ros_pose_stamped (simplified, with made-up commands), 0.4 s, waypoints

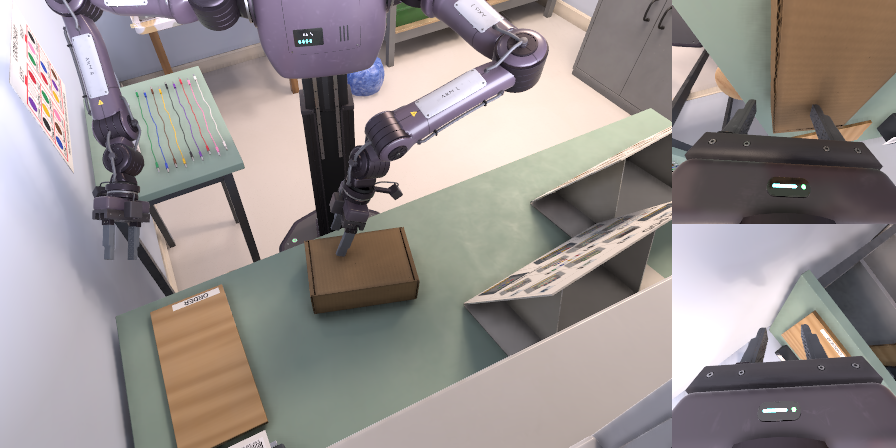R 461 -499 981, 82 -10 -56, -46 44 -77, 48. L 453 -22 937, 18 -37 -91, 98 4 18, 79. Base. Camera 1085 -45 1764, -63 2 -78, 10 99 -6
right_pose: {position: {x: 0.4609, y: -0.4991, z: 0.9813}, orientation: {x: -0.444, y: 0.763, z: -0.286, w: 0.373}}
right_gripper: {position: 0.0480}
left_pose: {position: {x: 0.4528, y: -0.0215, z: 0.9369}, orientation: {x: 0.689, y: 0.694, z: -0.069, w: 0.197}}
left_gripper: {position: 0.0785}
base: {forward: 0.0000, left: 0.0000, turn_left: 0.000}

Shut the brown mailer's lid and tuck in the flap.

right_pose: {position: {x: 0.4607, y: -0.4979, z: 0.9821}, orientation: {x: -0.442, y: 0.763, z: -0.287, w: 0.373}}
left_pose: {position: {x: 0.4525, y: -0.0210, z: 0.9299}, orientation: {x: 0.689, y: 0.694, z: -0.070, w: 0.196}}
left_gripper: {position: 0.0784}
